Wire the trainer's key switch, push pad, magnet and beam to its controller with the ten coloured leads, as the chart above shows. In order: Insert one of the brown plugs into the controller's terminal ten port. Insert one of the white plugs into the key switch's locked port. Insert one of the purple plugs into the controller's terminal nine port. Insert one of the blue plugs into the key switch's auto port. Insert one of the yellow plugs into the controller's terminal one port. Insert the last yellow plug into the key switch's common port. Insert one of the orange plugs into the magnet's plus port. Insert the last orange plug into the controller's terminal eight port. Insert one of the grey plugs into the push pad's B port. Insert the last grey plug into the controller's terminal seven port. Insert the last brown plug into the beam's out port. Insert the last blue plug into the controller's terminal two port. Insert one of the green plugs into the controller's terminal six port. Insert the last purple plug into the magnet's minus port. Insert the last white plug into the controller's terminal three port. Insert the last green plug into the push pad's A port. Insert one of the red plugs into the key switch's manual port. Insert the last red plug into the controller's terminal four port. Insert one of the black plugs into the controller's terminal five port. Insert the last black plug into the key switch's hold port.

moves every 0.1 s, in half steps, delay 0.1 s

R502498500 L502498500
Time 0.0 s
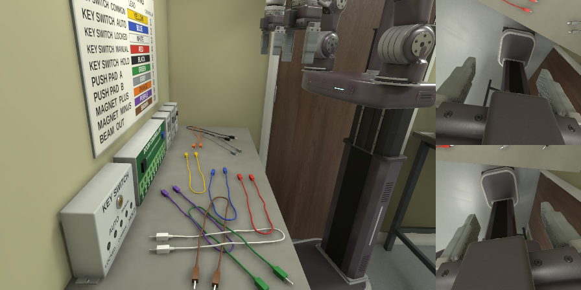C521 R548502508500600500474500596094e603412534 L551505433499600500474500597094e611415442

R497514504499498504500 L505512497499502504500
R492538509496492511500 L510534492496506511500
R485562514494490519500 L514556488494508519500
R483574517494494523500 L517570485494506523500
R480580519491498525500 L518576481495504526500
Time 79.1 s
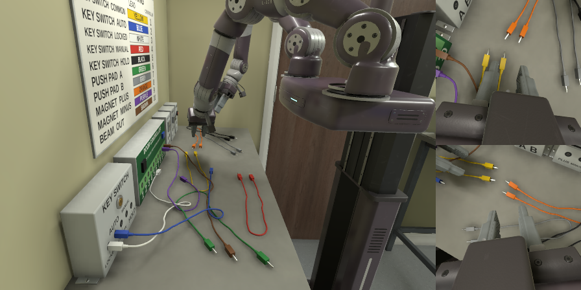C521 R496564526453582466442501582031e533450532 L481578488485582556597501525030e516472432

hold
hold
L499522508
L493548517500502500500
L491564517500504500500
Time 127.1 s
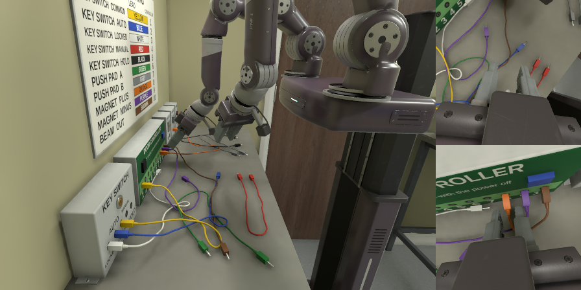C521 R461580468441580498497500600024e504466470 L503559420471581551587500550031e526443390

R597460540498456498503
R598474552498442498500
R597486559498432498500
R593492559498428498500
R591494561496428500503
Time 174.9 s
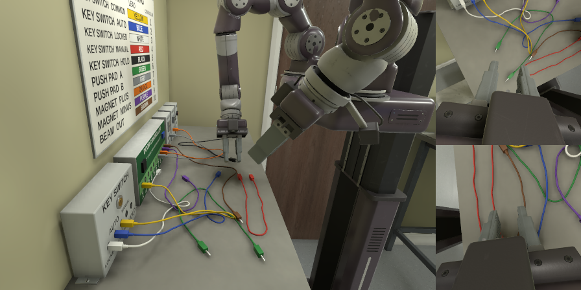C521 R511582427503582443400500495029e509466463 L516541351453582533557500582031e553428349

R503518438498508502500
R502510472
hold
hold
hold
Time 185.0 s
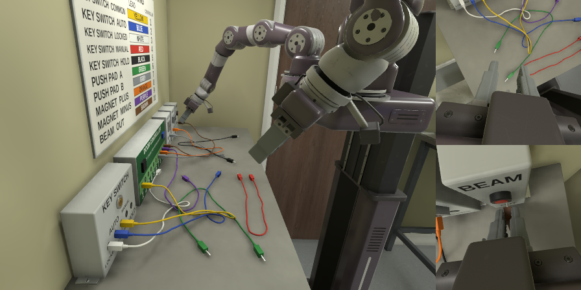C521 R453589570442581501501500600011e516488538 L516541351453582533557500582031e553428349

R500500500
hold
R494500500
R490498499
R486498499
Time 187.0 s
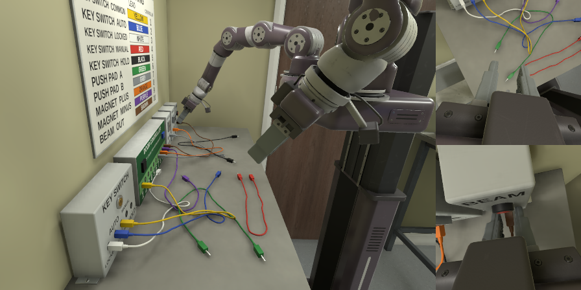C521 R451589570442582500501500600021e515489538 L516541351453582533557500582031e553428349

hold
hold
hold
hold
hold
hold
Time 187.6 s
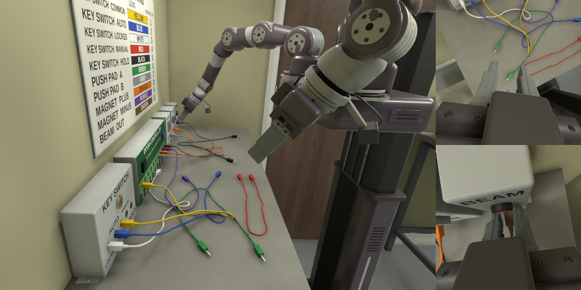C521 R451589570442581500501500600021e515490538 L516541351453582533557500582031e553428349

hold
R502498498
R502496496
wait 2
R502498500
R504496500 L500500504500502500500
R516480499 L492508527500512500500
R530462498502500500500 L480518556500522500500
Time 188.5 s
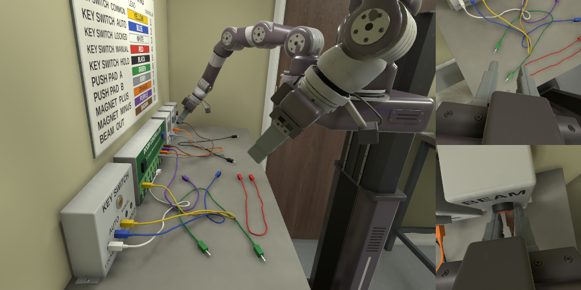C521 R451589569442581500501501600021e516487538 L516542352454582533559500581031e551429349

R551444488502496502500 L472528582500532502500
R570436471500490500503 L467532599500540502500
R580438442500480500500 L466536607500546500500
R577448410498470500500 L468536609500546500500
R568462387498462500500 L470538611502546502500
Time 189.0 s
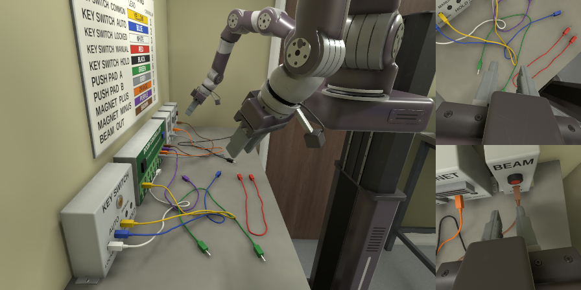C521 R465576563442581498494499600024e522470537 L508549373466583545580500560031e537434354

R557474375498458500504 L472538612502546502500
R552480370498456498500 L474538612502546502500
R550482366498456498500 L480538612500546502500
R550484366498456500500 L486538611500548502500
R552484368498454500500 L492538613502548502500
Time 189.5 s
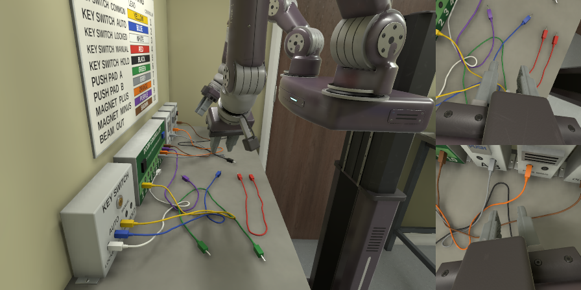C521 R479569532447582478460499592028e525457529 L500560403488582555597499523031e516444372

R552482368498454500500 L498540612502548502500
R554482368498454500503 L504546610502546502500
R552484370498456500500 L506556602502544502500
R553484372498456498500 L507564590502540500500
R551486378498458498500 L505570564502528500500
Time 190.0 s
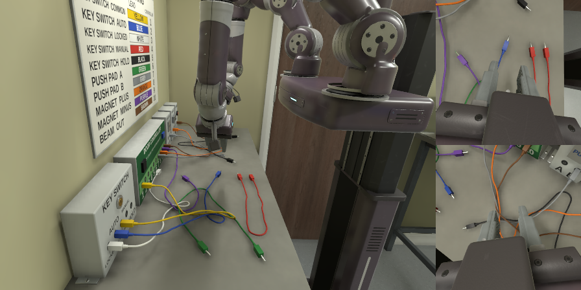C521 R493566495461582458425499567031e522450513 L499574435514582555597500476031e504461402

R544486394498464500500 L503564536502516502500
R529490434498478500500 L503540514
R514494473 L502514502
R506498494
R504500498498498500500
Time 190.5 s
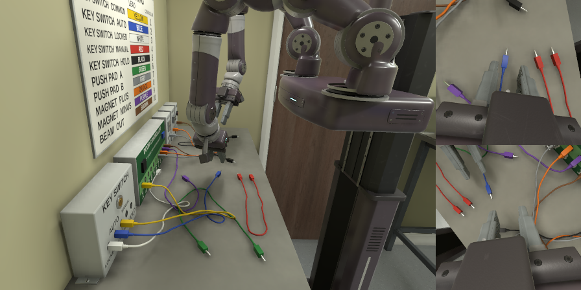C521 R500564477471582451414500550031e520448504 L499585442520582554594500466031e502471407

hold
R500498500
hold
hold
R504498498
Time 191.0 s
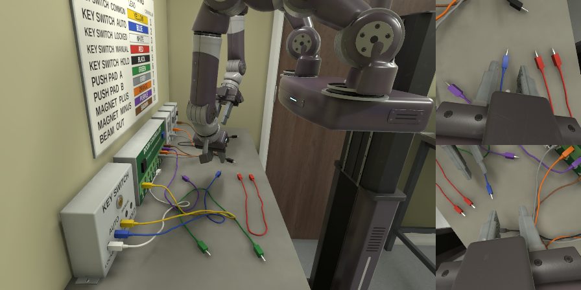C521 R500564477472582450413500549031e520448505 L499585443519582554594500466031e502471407

L502498500
L502498498
hold
hold
L502498498
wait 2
L505524512
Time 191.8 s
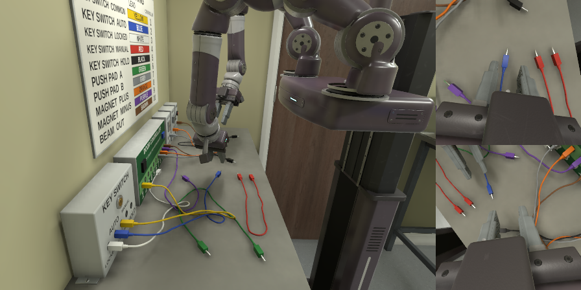C521 R500564477472582450413500550031e520448505 L499585442519582554594500466031e502471406

L506548524
L506556522
L503550514
L504536504
L504524500
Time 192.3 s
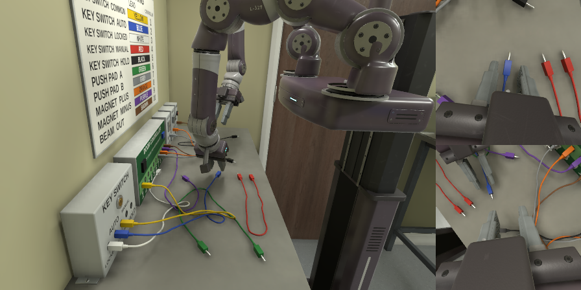C521 R500564477472582450413500550031e520448505 L500596447520582554594500466031e500481410

L502516498
L502512498498500500485
L500508498
L502506498
L502504498
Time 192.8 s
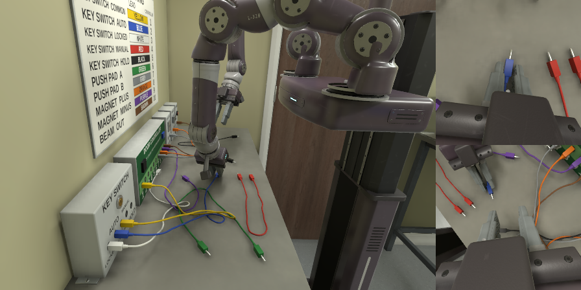C521 R500564477472582450413500550031e520448505 L500601447520582553594499466016e500486411

L502502498
L502502500
L502504500
hold
hold
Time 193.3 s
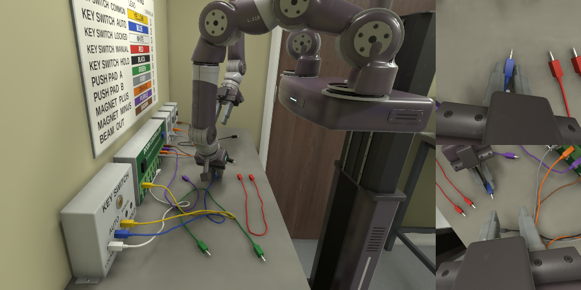C521 R500564477472582450413500550031e520448505 L500602447520582553594499466016e500487411

L502500498500500500484
hold
hold
hold
hold
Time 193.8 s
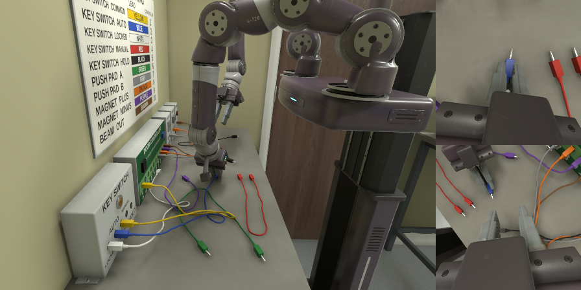C521 R500564477472582450413500550031e520448505 L500602447520582553594500466011e500487411

hold
L500468496500494500500
L495436492500484500500
L483416483500466502500
L474416474500446500500
L470430468500434500500
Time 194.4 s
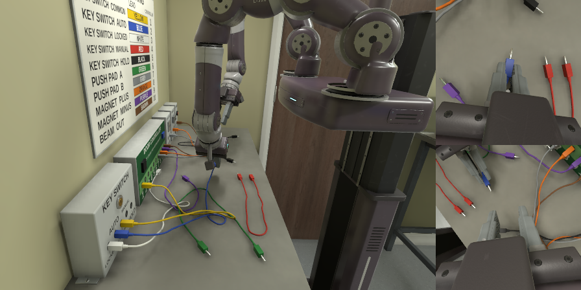C521 R500564477472582450413500549031e520448505 L497589444509582556599501483011e502476409

L465448464500430500500
L465462463500430500500
L465468459500430500500
L465474457498428500500
L467480458498428502500
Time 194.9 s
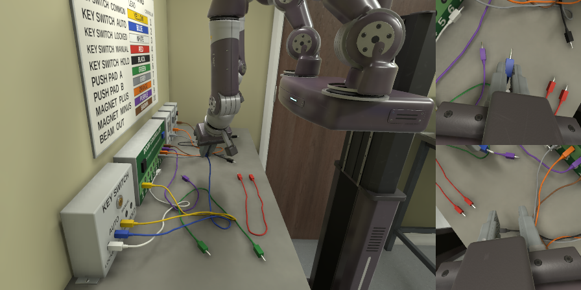C521 R500564477472582450413500550031e520448505 L488577435475582552589499545011e508462403

L469484456498426502500
L468490454496428500500
L467494454496428500500
L464498453498428502500
L454500453498430502500
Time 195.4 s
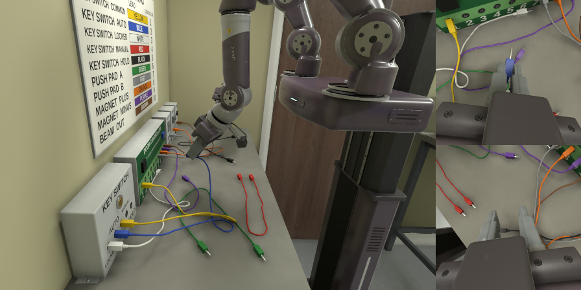C521 R500564477472582450413500550031e520448505 L478574422447582522537499593011e514458407

L443504456498434500500
L435506469498450500500
L441508482498472500500
L461504491498488500500
L486500497500496502500
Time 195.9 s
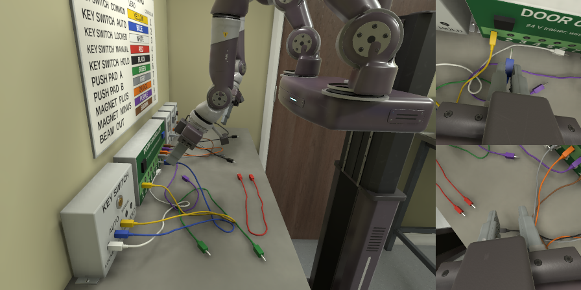C521 R500564477472582450413500550031e520448505 L464576415443582501501500600011e511461410

hold
hold
L498520500
L494544500500498500500
L488556499
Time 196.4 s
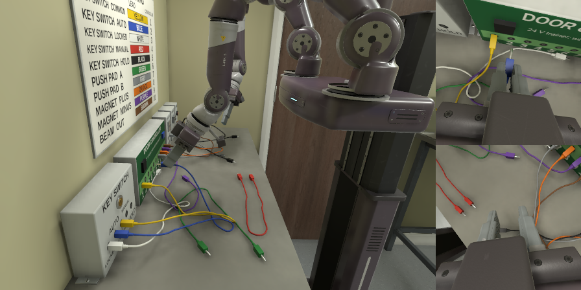C521 R500564477471582450413500550031e520448505 L463581416443582500500500600011e509466410

L484552499
L480538499
L476524500
L478512500
L482506497
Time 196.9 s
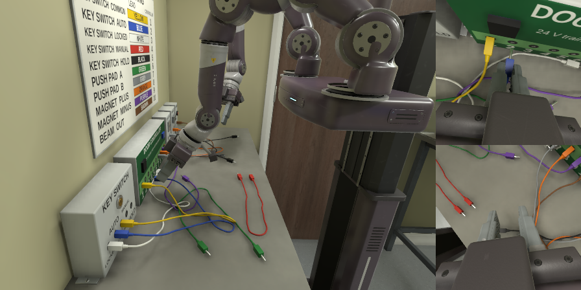C521 R500564477471582450413500550031e520448505 L457590416443582500500500600011e506475411

L482500497
L482498499
hold
hold
L496498498500498502500
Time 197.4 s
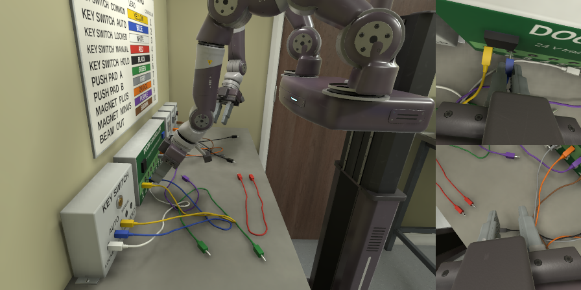C521 R500564477471582450413500550031e520448505 L454590416443582500500500600011e504477410

L496498498
hold
L496498498
L490498499
L486496497
L484498497
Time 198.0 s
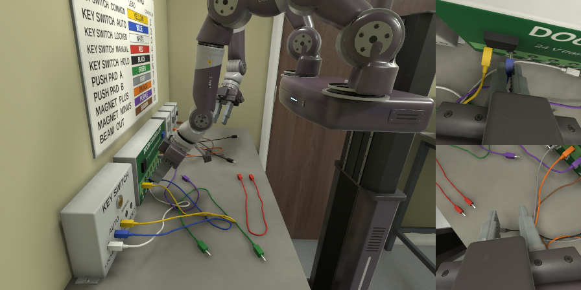C521 R500564477471582450413500550031e520448505 L453590416443582500499500600011e504477410

L484498497
L482498497
L480498498
L478498498
L478498498
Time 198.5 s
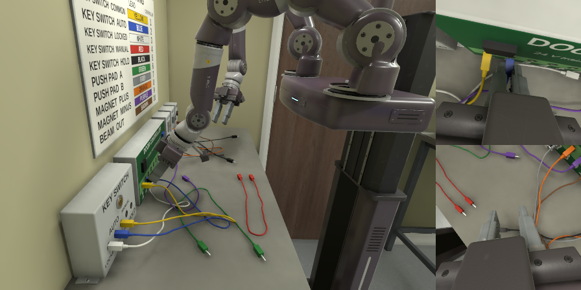C521 R500564477471582450413500550031e520448505 L451590416444583500499500600011e503477409

L480498498
L476498498
L474498498
L472498498
hold
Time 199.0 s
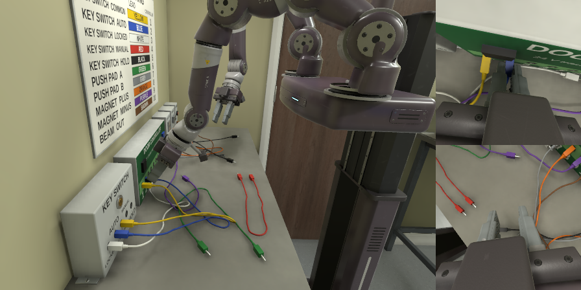C521 R501563477471582450413500550031e520448505 L451590416444583500500500600011e503477409

hold
L484498497
L494498498500500506510
L496498498
hold
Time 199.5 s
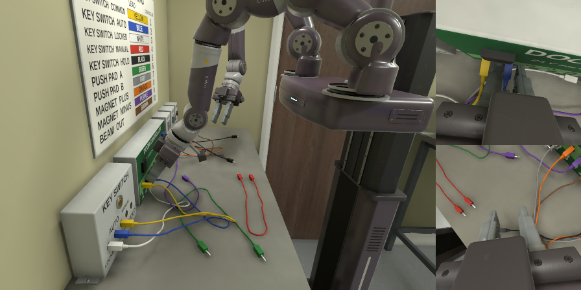C521 R499564477472582450413500550031e520448505 L450590416443582500500500600021e503477409

hold
hold
hold
hold
L500498498
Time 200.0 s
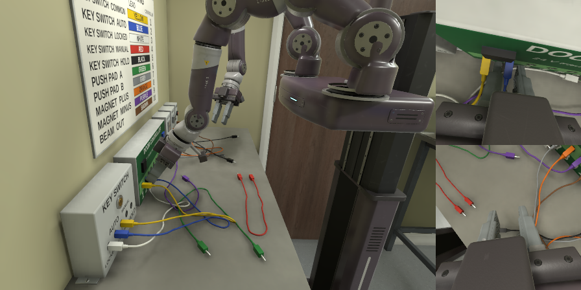C521 R500564477471582450413500550031e520448505 L451590416443582500500500600021e503477409

hold
hold
hold
hold
L504498498
hold
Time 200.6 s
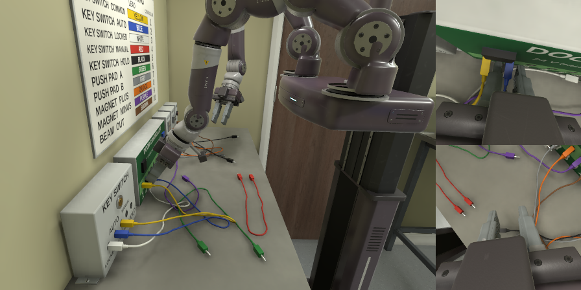C521 R500564477472582450413500550031e520448505 L451590416443582500500500600021e504477409

hold
hold
R496498528 L516482499
R492498559 L532462498500498500500
R490500579 L555444490498488500500
R490500581 L573434479498474500503
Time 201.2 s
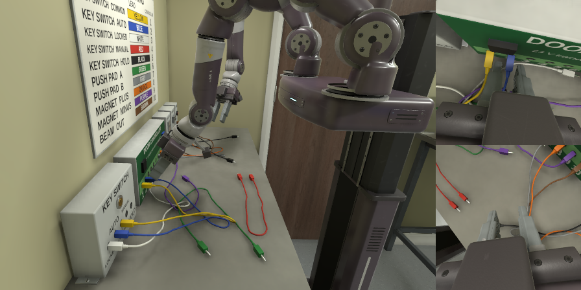C521 R498564485472582450413500550031e521448509 L455585415442582499498500600021e505473409

R494498553 L573444458500452500500
R499498518 L560460439500432500500
L545478428498422500503
L535492429498422498504
L531498433498422498500
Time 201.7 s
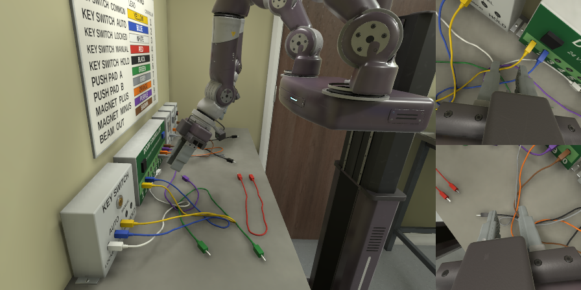C521 R497564495472582450413500550031e522449517 L470574403450582471449499586028e512460413

L529498436496420500500
L531496437496420500500
L534496439498420500500
L534498439498420500500
L532500441500420500503
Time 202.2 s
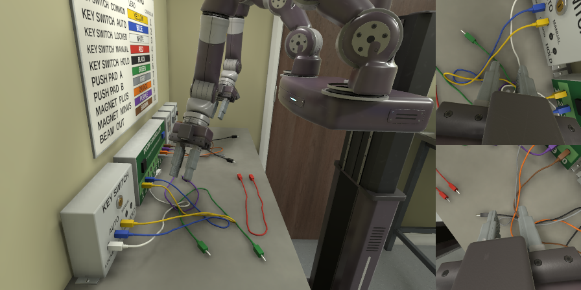C521 R497564495471582450413500550031e523449517 L477574387481582446405500532028e507461412

L532500443500422500500
L532502445498422500500
L532510449498424498500
L531524454500426500500
L523546462500442500500
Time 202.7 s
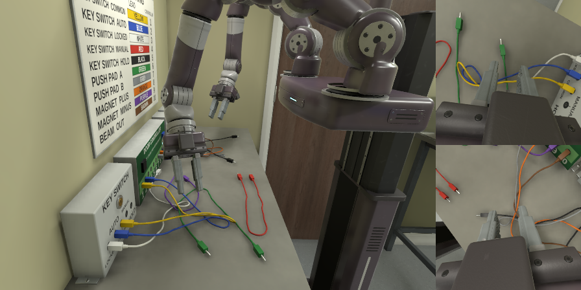C521 R497564495471582450413500550031e523449517 L485577372525582448410500456031e499467397

L518560475500462500500
L511542487500480500500
L504514496
hold
hold
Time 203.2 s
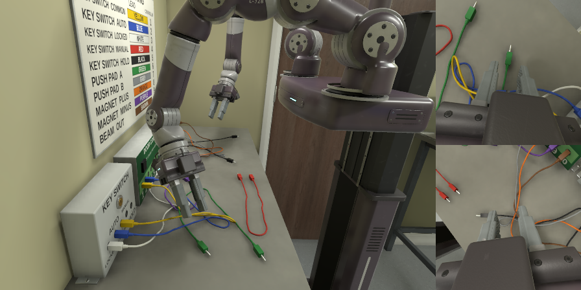C521 R497564495472582450413500550031e523449517 L487585368535582454420501440031e496476392

L511522483498502502500
L520546468
L520556470500502502500
L515552481
L507538489
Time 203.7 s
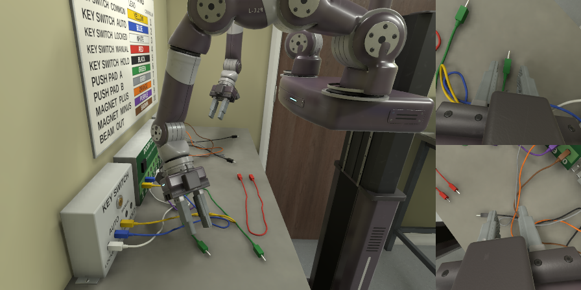C521 R497564495472582450413500550031e523449517 L490594363534582453419500441031e495482390

L504524496
L502514500
L504512500500502500485
L502508500
L502506500
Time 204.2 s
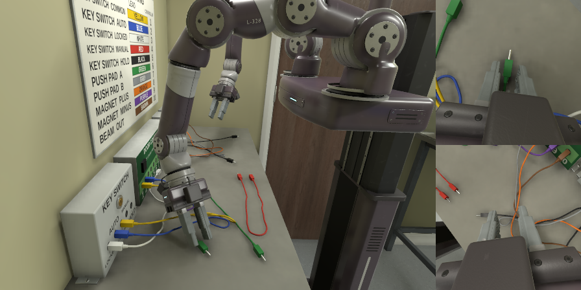C521 R497564495472582450413500550031e523449517 L490600362533582453419500442016e494489389

L502504500
L502504500
L502504498
L502504498
hold
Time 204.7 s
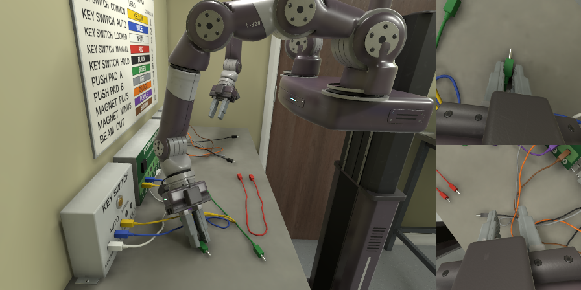C521 R497564495472582450413500550031e523449517 L490602362533582453419500442016e494490389

L502500500500500500484
hold
hold
hold
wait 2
L522478494502504500500
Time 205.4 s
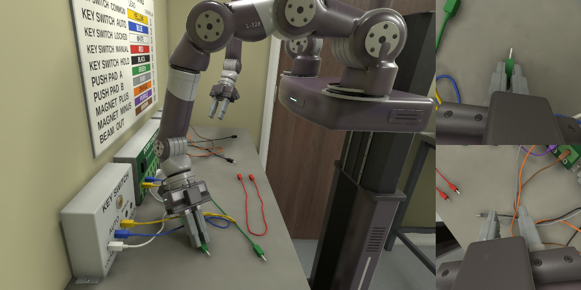C521 R497564495472582450413500550031e523449517 L490602362533582453419499442011e494490389

L545458489502510500500
L571456483500516500500
R504498500 L589464481498520500500
L598472491500524500500
L593476509500528500500
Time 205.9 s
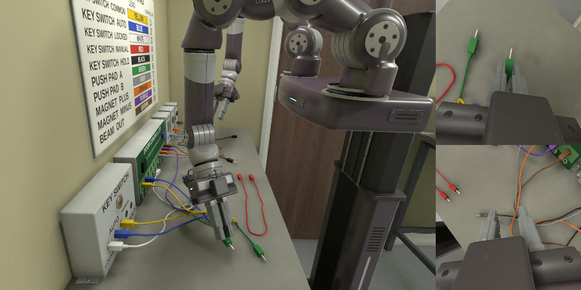C521 R497564495472582450413500550031e523449517 L508593359525582449411499455011e499477389

L579478540500530498500
L561482568500528498500
L542484585500526498500
L523486593500524500500
L507488598500524500500
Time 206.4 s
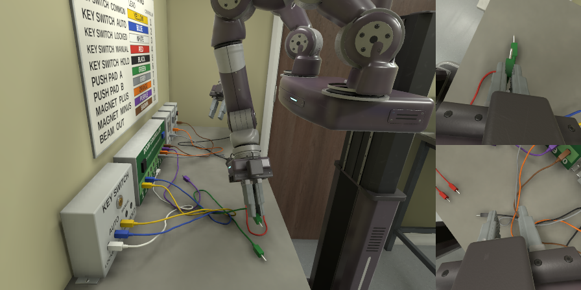C521 R497564495472582450413500550031e522449517 L523589377511582443402499480011e508473413

L497486598502526500500
L487484597502528498500
L475482598502528498500
L463480597502530498500
L455478594500532500500
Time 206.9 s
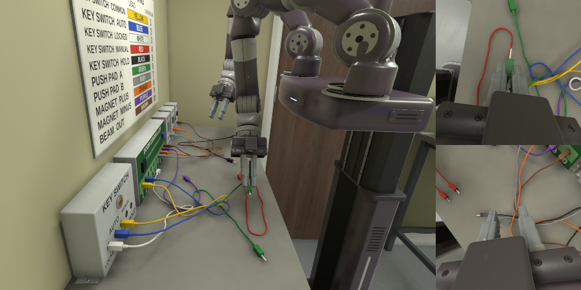C521 R497564495472582450413500550031e522449517 L520584401498582442400500503011e519469434

L447478590500534500500
L442476587502540500500
L434476583502550500500
L428476578502558500500
L423478572502566500500
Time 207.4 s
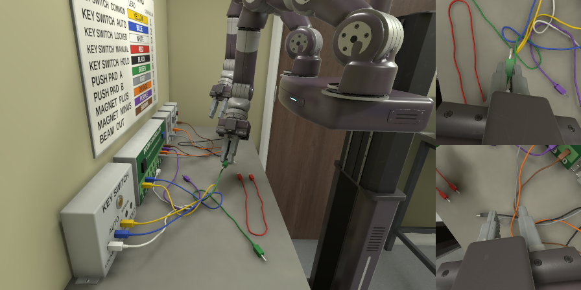C521 R497564495472582450413500550031e522449517 L504578424477582447408500540011e527464443

L423480564502570500500
L424482558502574502500
L430486551502574502500
L437490549502574500500
L441496547502574500500
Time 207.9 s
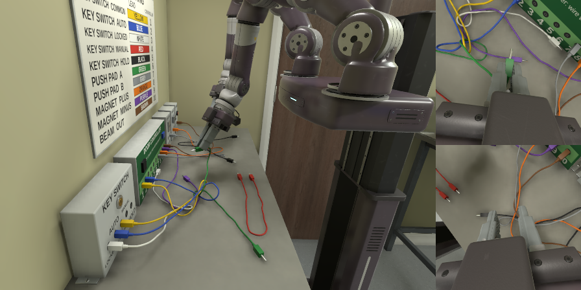C521 R497564495472582450413500550031e522449517 L483573442449582475457500590011e527461440

L435504543502570500500
L430510535502562500500
L429512521502542500500
L434512509502522500500
L458506501
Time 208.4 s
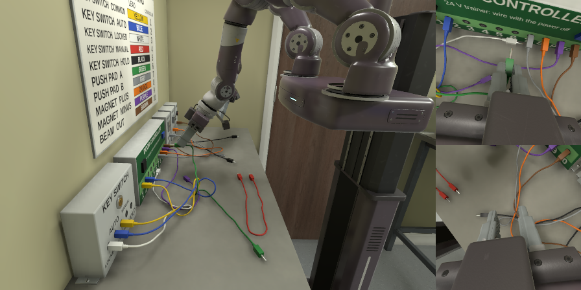C521 R497564495471582450413500550031e522449517 L467575449443582499500501600011e520463434

hold
hold
hold
hold
hold
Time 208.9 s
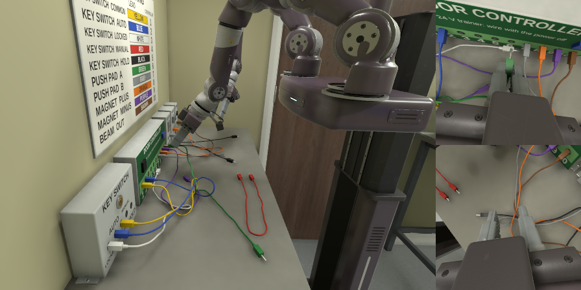C521 R497564495471582450413500550031e523449517 L463576450442582501501500600011e517465432

L500500496
hold
L502500498
hold
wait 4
L500520498502498502500
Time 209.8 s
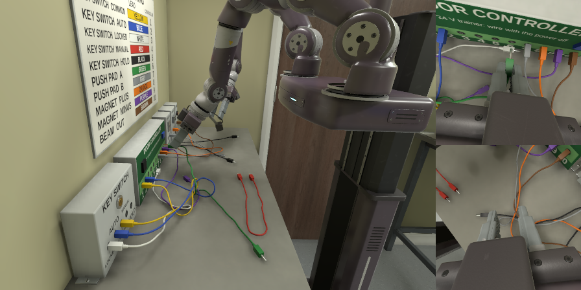C521 R497564495472582450413500550031e522449517 L463576449443582501501500600011e517465432

L498544500
L492554501500498504500
L486550503500498504500
L480538501
L476524500
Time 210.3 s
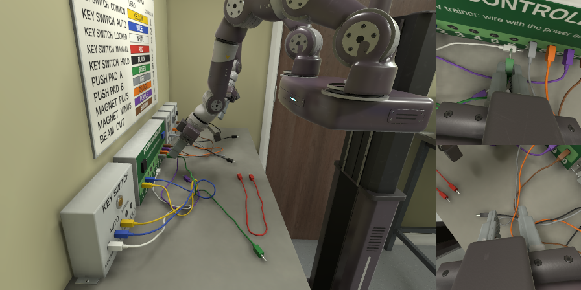C521 R497564495472582450413500550031e523449517 L461587450441581499499500600011e514476434

L478512500
L480504499
L480500499
L484500497
L482498497
